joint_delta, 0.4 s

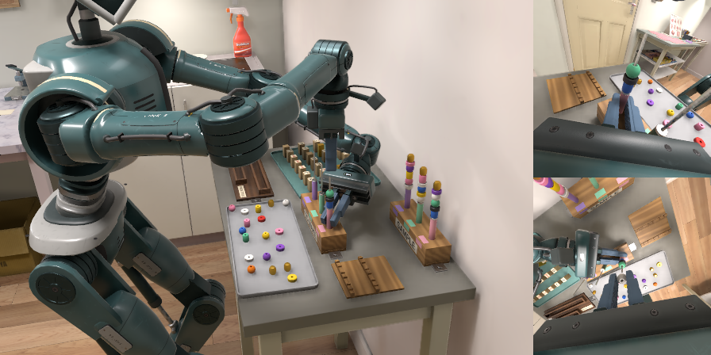R joints 98 26 -89 89 -83 95 -114, 487 -89 997, 0 0 -100, -5 -100 0, 16. L joints 72 7 -97 43 -22 74 -105, 485 -88 865, -44 -83 -34, -88 47 0, 11. Torso joints 363. Base. Camera 423 -1051 1478, -6 88 -47, 100 4 -6

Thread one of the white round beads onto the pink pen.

R489502494509491488506494 L500500500500500500500489 B500500500
